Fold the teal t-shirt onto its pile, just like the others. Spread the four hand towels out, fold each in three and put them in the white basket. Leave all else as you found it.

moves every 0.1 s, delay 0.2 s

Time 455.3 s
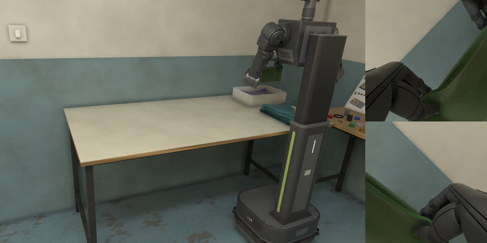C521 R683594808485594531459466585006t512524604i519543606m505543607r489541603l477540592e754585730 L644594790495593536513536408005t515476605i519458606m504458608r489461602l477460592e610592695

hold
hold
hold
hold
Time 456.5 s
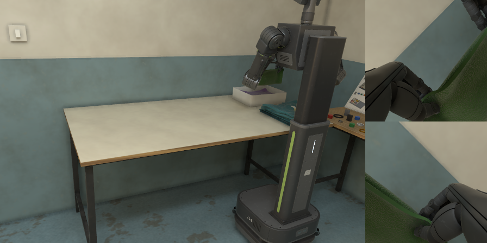C521 R684602809486594531459466585006t512524604i519543606m505543607r489541603l477540592e755593730 L646602791496593536513536408005t515476605i519458606m504458608r489461602l477460592e610600696

R499524499e500527502 L499524498e500528501
R500518499e500525504 L500518499e500525503
hold
hold
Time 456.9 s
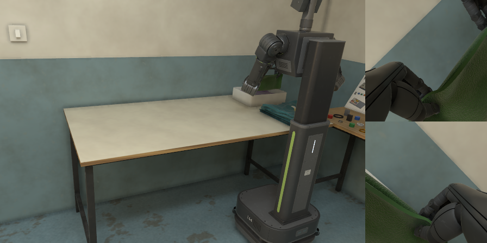C521 R684611809486594531459466585006t512524604i519543606m505543607r489541603l477540592e755602730 L645611791496593536513536408005t515476605i519458606m504458608r489461602l477460592e610609696

hold
L499500498
L499500498
hold
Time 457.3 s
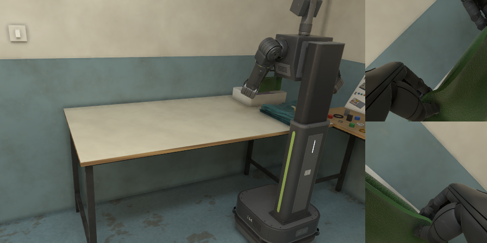C521 R684613809486594531459466585006t512524604i519543606m505543607r489541603l477540592e755604731 L646613791496593536513536408005t515476605i519458606m504458608r489461602l477460592e610611696

hold
hold
hold
R499501501500500500500 L499502501500500500500e497497503
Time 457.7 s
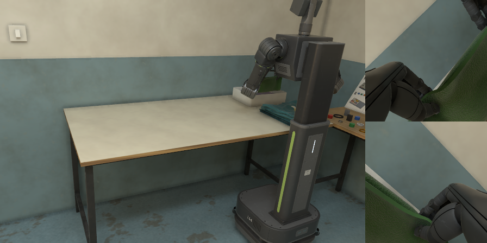C521 R684613809486594531459466585006t512524604i519543606m505543607r489541603l477540592e755604731 L645613791496593536513536408005t515476605i519458606m504458608r489461602l477460592e610611696

R498505504499500500500 L498505504498499500500e495495508
R496509509498499499500 L496508509497498500500e492491513
R495512512497499499500 L495511512496497500500e490488517
R494513515496500499500 L494513515495496500500e490485519
R493514516496500499500 L493514516495496500500e494486519
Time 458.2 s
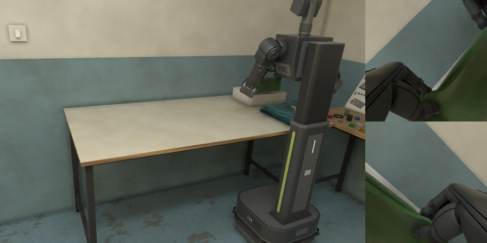C521 R683616812486595529459468585006t512524604i519543606m505543607r489541603l477540592e754604733 L645616793495594533515533407005t515476605i519458606m504458608r489461602l477460592e608608700

R492514518496500498500 L493515517495496500500e495485519
R491515519496500498500 L492515519495496500500e495483520
R491515520496500498500 L491516521495496500500e494480522
R490516521496500498500 L490516521495496500500e495479523
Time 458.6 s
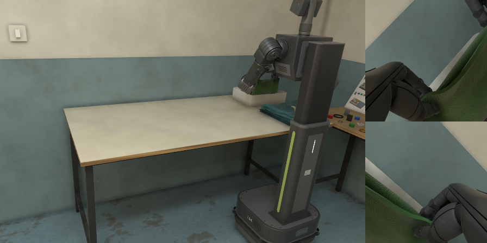C521 R681621818488596524458473587006t512524604i519543606m505543607r489541603l477540592e749604738 L643621799493596527519528406005t515476605i519458606m504458608r489461602l477460592e606604706

R490516520497500498500 L490516521495497499500e496479522
R491517519497500498500 L490516519496497499500e497480520
R491517517497500498500 L491516518496497499500e499480519
R492516516497500498500 L491516516496497499500e500480518
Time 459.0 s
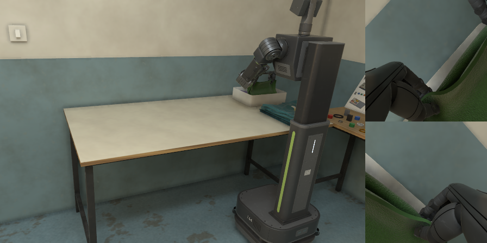C521 R678626825490598520457478588006t511524604i519543606m505543607r489541603l477540592e743604743 L640627806493598521523522405005t514476605i519458605m504458608r489461602l477460592e604597713

R492516515497500499500 L492516515496497499500e502480518
R492516514497500499500 L493516514497497499500e504481517
R493517513497500499500 L493516513497497499500e506482516
R493516512497500498500 L493516512497498499500e508483514
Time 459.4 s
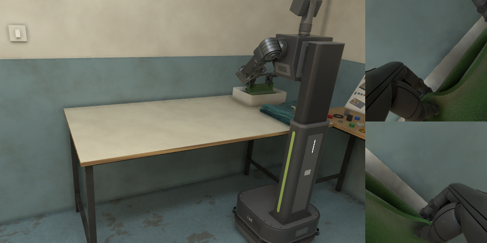C521 R675632830492598516457482589006t511524604i519543606m505542607r489541603l477540592e738604747 L637632812493598516526518405005t514476605i519458605m504458608r489461602l477460592e604591718

R494514510 L494514510498498499500e508485512
R496511507 L496510507498499499500e508489509
L496506503e505493506
R499502500500500500500 L498502500
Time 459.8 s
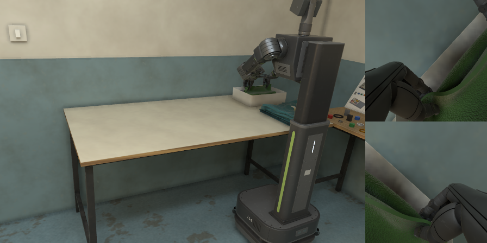C521 R673638834493599513457485589006t511524604i519543606m505542607r489541603l477540592e734604749 L635638816494599513529515405005t514476605i519458605m504458607r489461602l477460592e606586722

R499500499 L499500499
hold
hold
hold
hold
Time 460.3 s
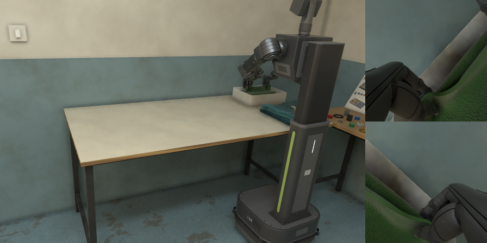C521 R673638834493599513457485589006t511524604i519543606m505542607r489541603l477540592e733604750 L635638816494599513529514405005t514476605i519458605m504458607r489462602l477460592e607585723

hold
R499498498 L499499498
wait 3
R499499499499500500500t504526491r501498499 Lt501473490i497515493r501500500l500499500
Rt503517495i499493497m498498497r500505500l498505501 Lt500482494i498506497m499502497r500493502l498493501e500496503
R499499499499500499500t501500500i500513502m498512500r499516501l497519502 L499499499499499499500t499500499i500486502m499486500r499479502l497483502
R500500499499500499500t501488500i500524500m499521499r499525500l499525501 L499499499t499512500i500478501m500474500r498473500l499474500e499492505
R500500499498500499500t501485500i499523498m500523499r500519499l502524499 L499500499498500499500t499516500i499477499m501480499r500480499e500492505
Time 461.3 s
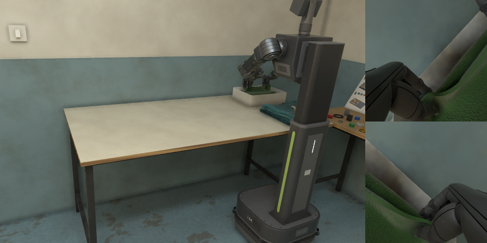C521 R673638834493599512457486589008t512524604i519544606m504544607r489543603l476543593e733603750 L635639816494599512529514405007t514476605i518456606m503456607r489457603l476456593e606585723

Rt500486500i498516498m500515499r502509498 Lt499514500i499483498m501489498r502491498l502488499e500492505
R499499499498500499500t500494500i499506499r501507499l502506498 L499500499498500499500t500506500i500492499m500495498r502494499l502493499
R499500499l501502499 Li500498500e501493504
R499500499499500499500r500504500 L500500498498500499500r500497500
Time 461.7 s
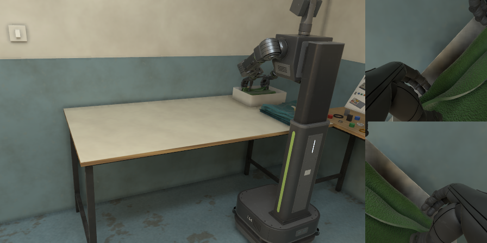C521 R673639834494599510457488589046t513510605i518569605m503568606r489564602l476569593e732603751 L634639816495599511529512405044t512490605i517432605m504434606r489434602l476433593e606582724

R500500499499500499500t500501500l500501500 Lt500499500i500501500e501492505
R500500499499500499500 L499499499499500499500
hold
R499499499499500500500
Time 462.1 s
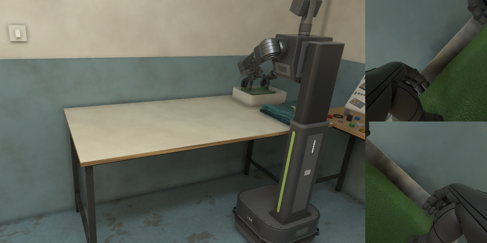C521 R673639834496600509457490590047t513510605i518569605m503569606r489569602l477571592e732603751 L635639816496600509530510405046t513490605i518431606m503432605r490431602l477430592e606580725

hold
hold
hold
R500495499 L500496498e500495503
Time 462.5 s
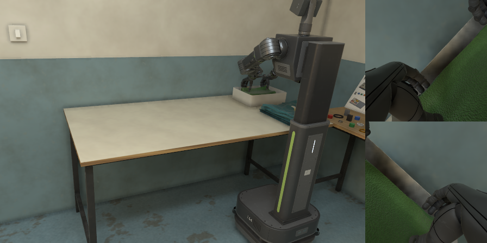C521 R672639834496600508457491590046t513510605i518569605m503569606r489569602l477571592e731603752 L634639816496600508530509405046t513490605i518431606m503431605r490431602l477430592e606580726

R500491498501500500500 L500491498
R500484498 L499484498
R500479498 L499479498501500500500
R500473497502500501500 L500473497502501501500
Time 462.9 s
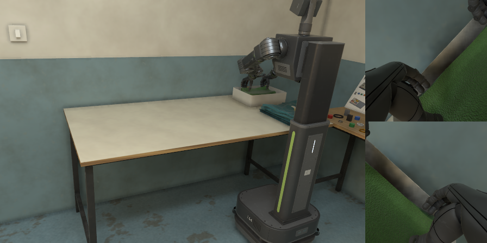C521 R673637834496600508457491590046t513510605i518569605m503569606r489569602l477571592e732602752 L634637816496600509530509405046t513490605i518431606m503432605r490431602l477430592e604578726

R501468495 L501468494
R504462487503500501500 L504462487502503502500
R507458479503500501500 L506458479502505502500
R509458471 L509458471502506502500e471488496
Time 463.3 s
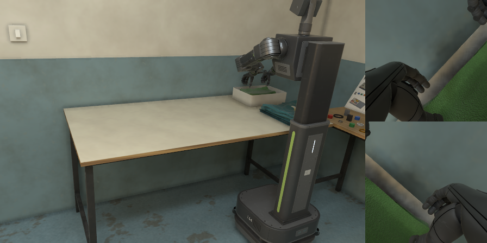C521 R673628833495599510457489589046t513510605i518569605m503569606r489569602l477571592e734601752 L635628815495599510528511405046t513490605i518431606m503432605r490431602l477430592e599576726

R511461464e528492495 L510461464501506501500e471487495
R512466455499500500500e539481497 L512465455499506500500e469479497
R513471449497500499500e549470500 L512471449497505499500e470469498
R512478449496500498500e548463502 L511477449496504499500e474463500
